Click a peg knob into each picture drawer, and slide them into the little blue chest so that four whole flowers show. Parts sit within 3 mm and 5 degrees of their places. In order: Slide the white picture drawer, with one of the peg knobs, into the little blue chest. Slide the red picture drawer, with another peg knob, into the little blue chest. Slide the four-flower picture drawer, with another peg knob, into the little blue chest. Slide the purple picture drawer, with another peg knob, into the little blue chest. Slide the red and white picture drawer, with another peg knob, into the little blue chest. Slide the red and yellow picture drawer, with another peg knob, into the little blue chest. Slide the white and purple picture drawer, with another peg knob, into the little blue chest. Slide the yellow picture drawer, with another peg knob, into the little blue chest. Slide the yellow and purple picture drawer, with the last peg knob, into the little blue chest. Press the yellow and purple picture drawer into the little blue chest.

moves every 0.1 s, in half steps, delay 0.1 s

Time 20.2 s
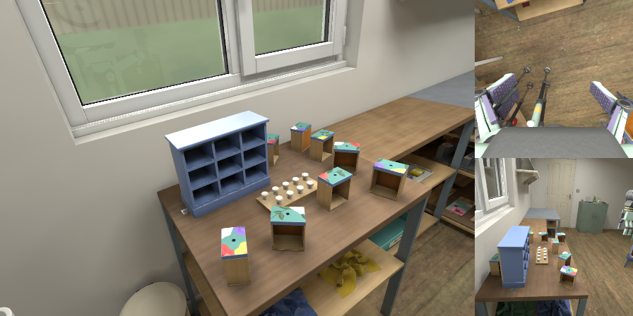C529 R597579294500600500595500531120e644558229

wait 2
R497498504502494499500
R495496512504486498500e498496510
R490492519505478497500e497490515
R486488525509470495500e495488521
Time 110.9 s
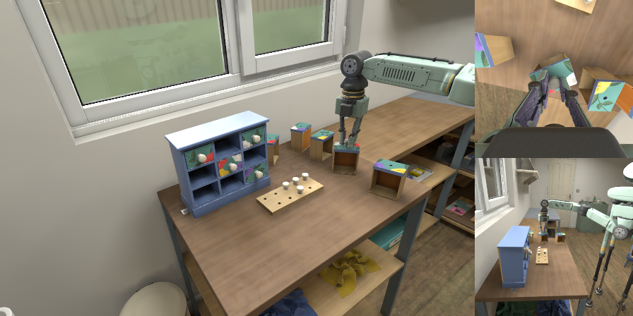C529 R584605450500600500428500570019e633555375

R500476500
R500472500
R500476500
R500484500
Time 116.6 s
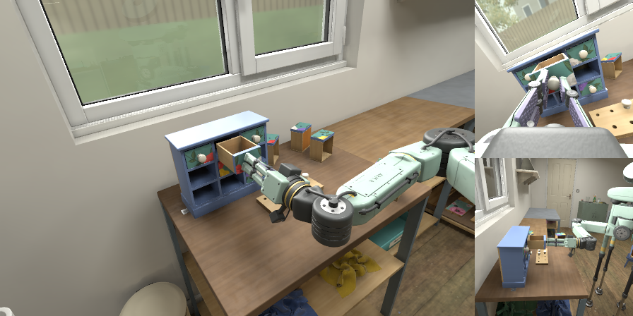C529 R503586392449498586579540547019e613585383

R491500516
R493500513
hold
hold
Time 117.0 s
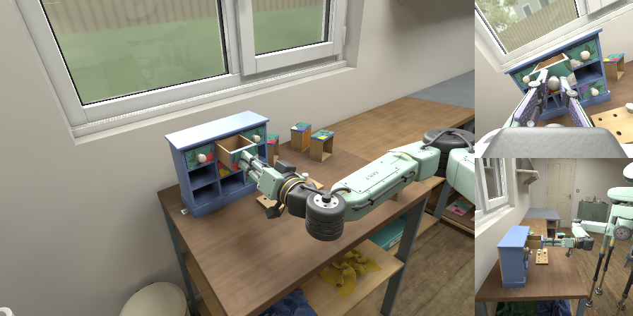C529 R501586396449498586579540547019e613585383

hold
R492500515e497496499
R481500533e496496500
R470502550e489494501
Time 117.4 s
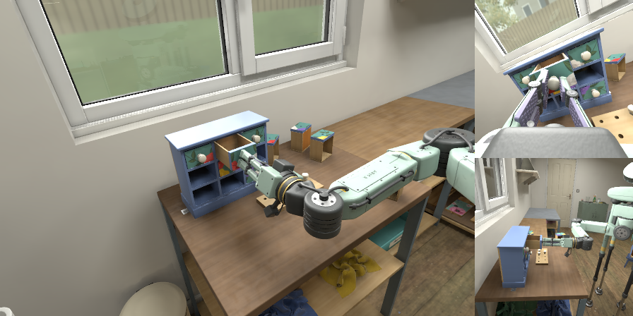C529 R500586398450498586579540547019e612585383

R463504558e488496502
R464502560e485496501
R468500555
R475502543
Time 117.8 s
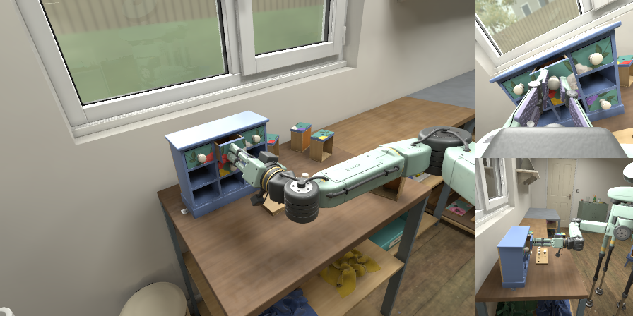C529 R492587409450498586579540547019e610584383

R481500533
R489502522
R491500516
R496500509
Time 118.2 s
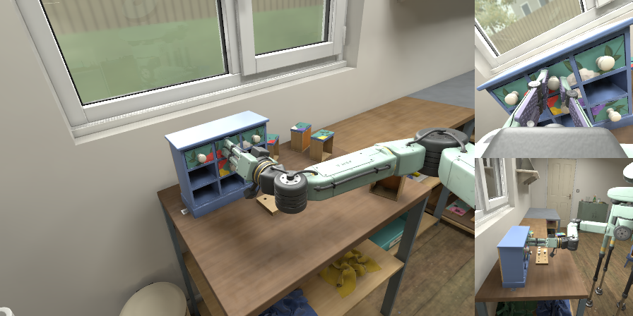C529 R489587416449498586579540547019e608584384

hold
R498502505
hold
R498502505500500500514
R498502505500500500511
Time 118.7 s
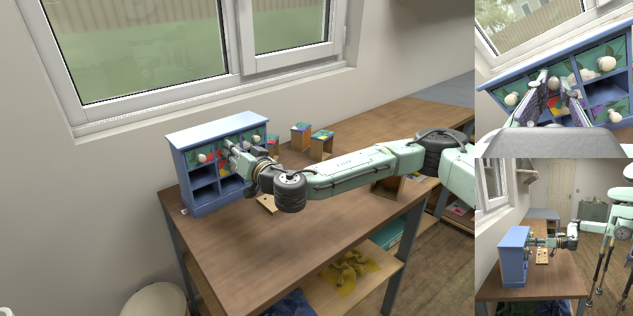C529 R489587416449498586579540547019e608585384

hold
hold
hold
hold
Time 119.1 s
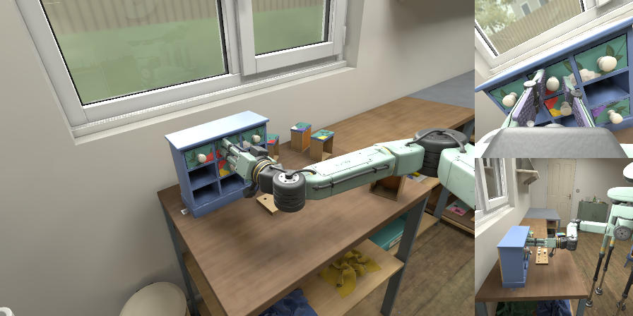C529 R488587417449498586579540547030e608585384

R507500487e504494500
R514500475e509494500
R524500460e508498498
R528502455498502501500e513500500
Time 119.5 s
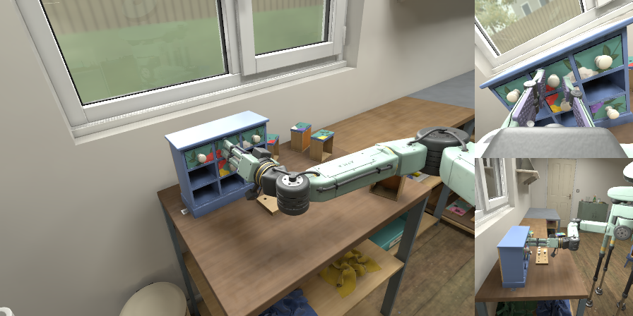C529 R490587413449498586579540547030e608584384

R532506458492502498500
R532508467483504493500
R534514479472506490500
R533518489466508487500
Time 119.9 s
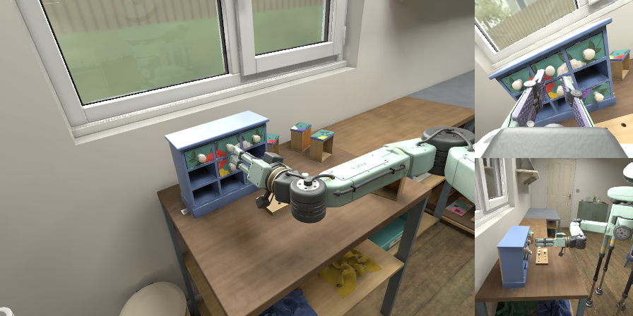C529 R497588405451507587580541543030e612584383

R532522496463508486500e516494500
R533524503461508487500e518492500
R534524509461508487500
R535526515461508487500
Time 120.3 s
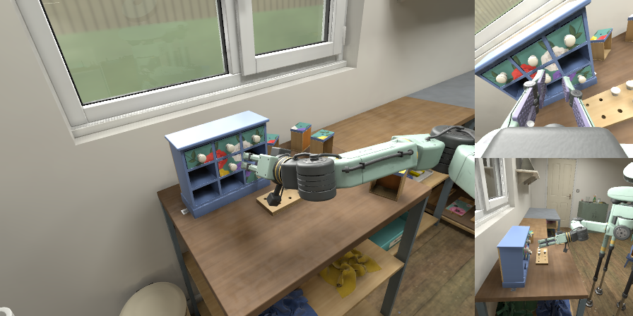C529 R504593405457534584586543527030e614583383

R533528519463506486500
R534530521463506486500
R534530525463508486500e511500499
R532530526463508486500e506498499
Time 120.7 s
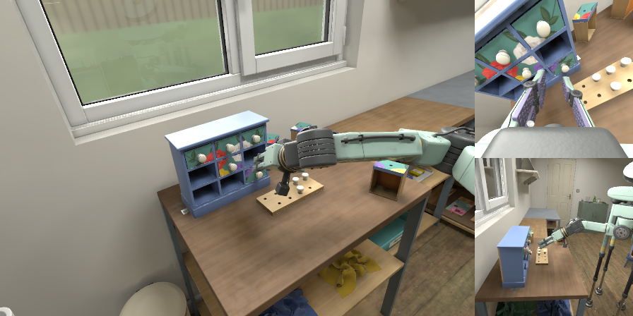C529 R511599408465559573591539512030e618584382

R530528527463508486500e500500500
R530528527461508487500e498496501
R530530527461508487500e494500501
R529526530463506486500
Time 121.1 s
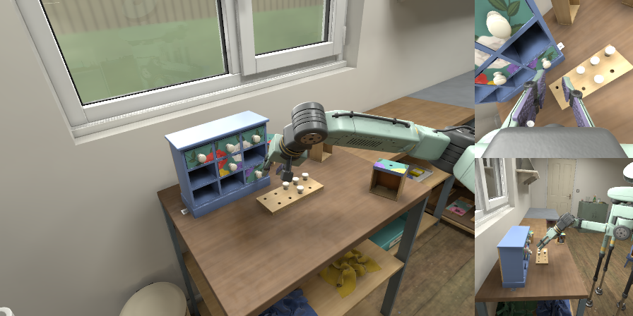C529 R517605414476579556595531497030e618584382

R528526528463506486500
R526528527464508488500
R523524526464508488500
R524524524463508486500e473478505
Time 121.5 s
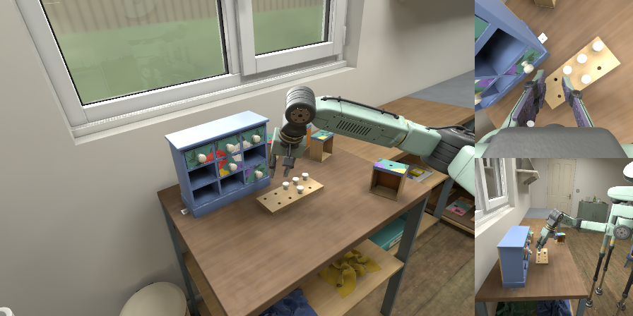C529 R523611420486593533597520485030e616584383

R522520520465508485500e476458506
R518516517466506487500
R515512515469506489500
R510510510476504490500
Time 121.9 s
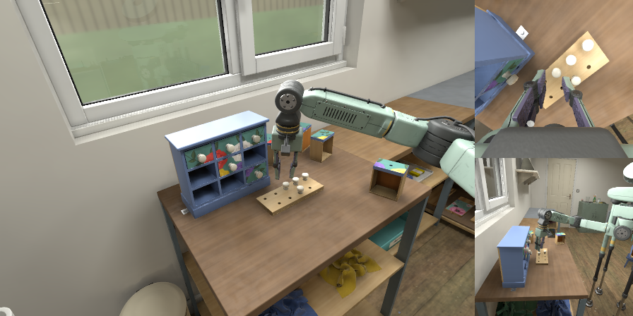C529 R527614424496600508597505477030e610579384

R506506508487504493500
hold
R500500500500500500500
Re515458499
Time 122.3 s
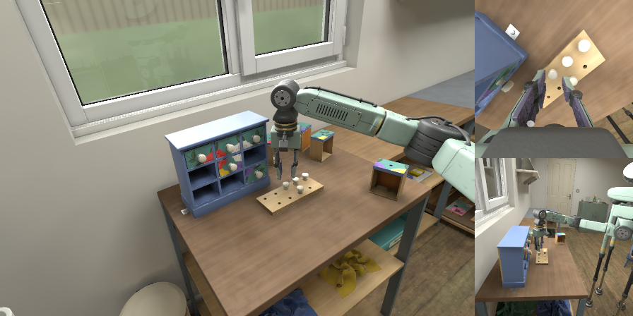C529 R528616425500600500597500475030e605579384

Re515458499
Re515458499
Re515458499
R500502500
R498512501
R498524501
R498536501e512494501
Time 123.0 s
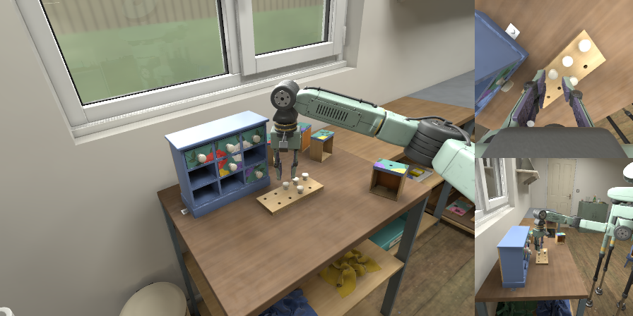C529 R528616425500600500597500475030e605579384

R500540500e513494500
R500534500
R500530500
R501516502501500502500
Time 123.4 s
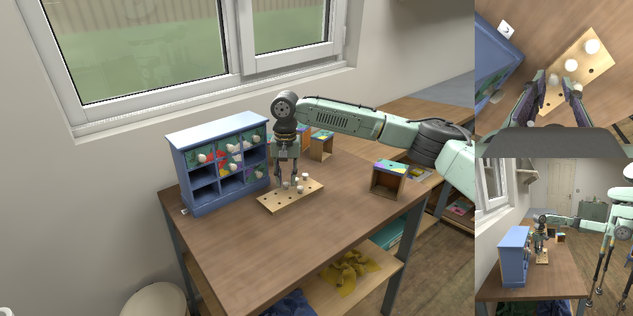C529 R528624425500600500597500475030e606580384

R501510502
hold
hold
hold
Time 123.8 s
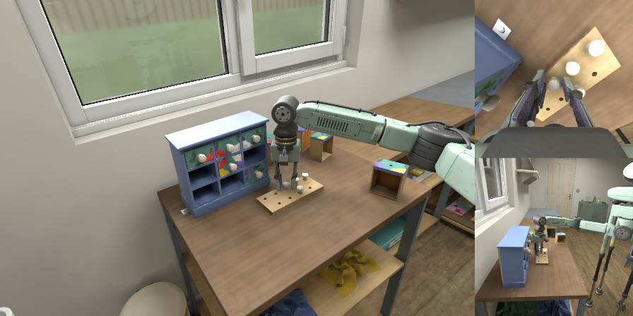C529 R528627425500600500597500475030e607582384

R499498498500500500470
hold
R500500500
hold
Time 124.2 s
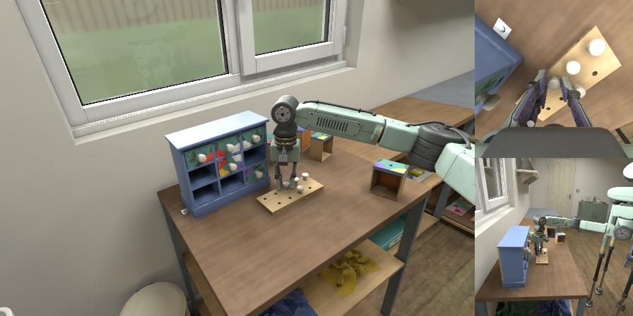C529 R528626425500600500597500475021e607582384

hold
hold
hold
hold
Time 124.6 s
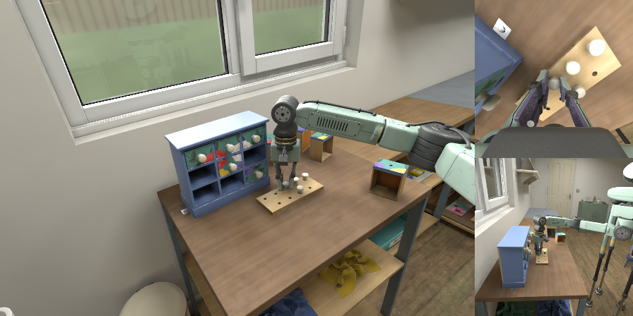C529 R528626425500600500597500475019e607582384

hold
hold
R500492500
R500480500
R500464500
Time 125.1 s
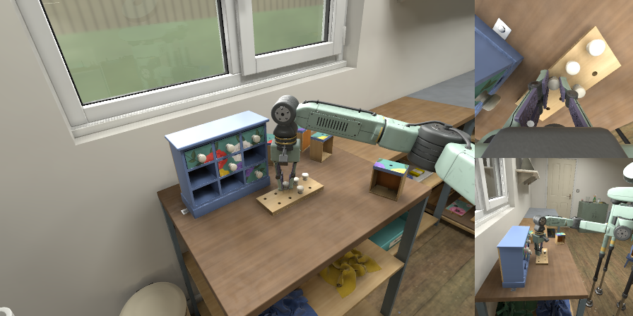C529 R528626425500600500597500475019e607581384

R501452497
R502442487500498500500e508448498
R505436475e516434496
R507430462500496500500e519424492
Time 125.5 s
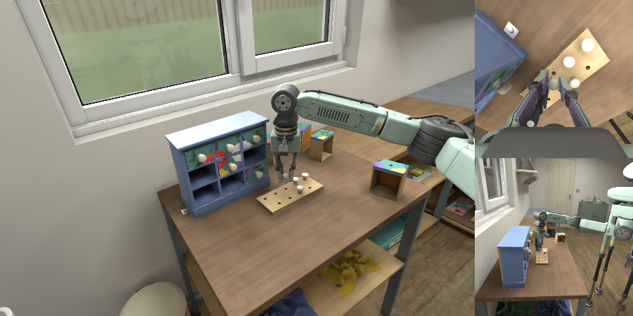C529 R528615424500600501597501476019e608571383

R509432452499494498500e521434489
R509432452499494498500e519430485
R508436451498494501500e519438485
R507448458498494501500e514456488
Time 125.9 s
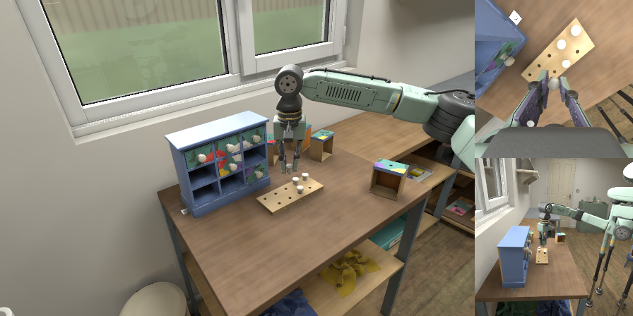C529 R530603415500600501598500479019e611561382

R504460466
R503478480497498499500
hold
R500500500
